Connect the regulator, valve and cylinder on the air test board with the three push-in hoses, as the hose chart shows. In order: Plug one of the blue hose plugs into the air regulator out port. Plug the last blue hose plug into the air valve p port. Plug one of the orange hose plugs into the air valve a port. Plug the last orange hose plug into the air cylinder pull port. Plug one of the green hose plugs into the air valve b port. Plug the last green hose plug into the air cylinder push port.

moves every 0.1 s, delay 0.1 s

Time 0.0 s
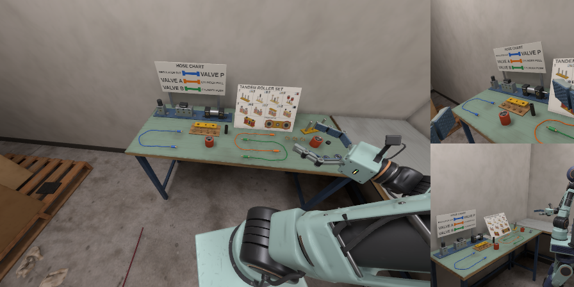C547 R578582330435506576576498565138e574511248 E490547

hold
B501501499
B503505497
B506509494
B509514490
B512518487
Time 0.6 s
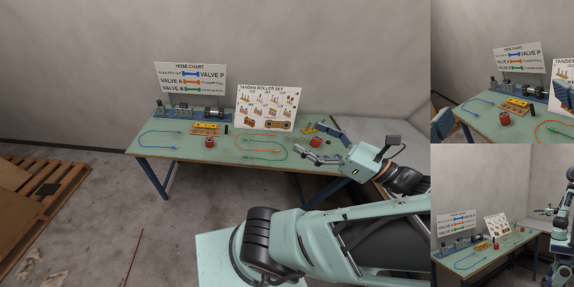C547 R578582330435506576576498565138e574511248 E490547

B515523484
B517526482
B520529480
B522532478
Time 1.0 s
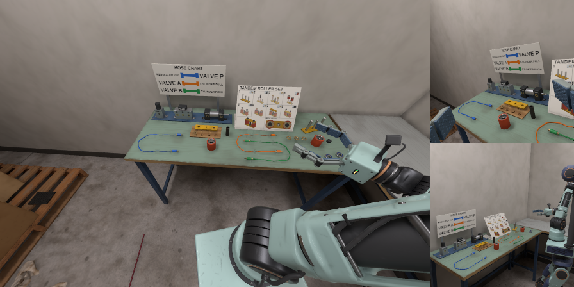C547 R578582330435506576576498565138e574511248 E490547

B523534476
B524536475
B524536474
B525537474
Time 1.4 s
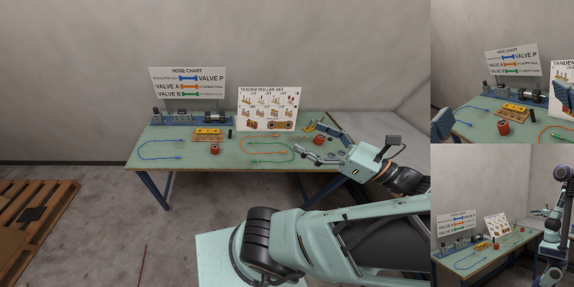C547 R578582330435506576576498565138e574511248 E490547

B525537474
B525536474
B524535475
B522532477
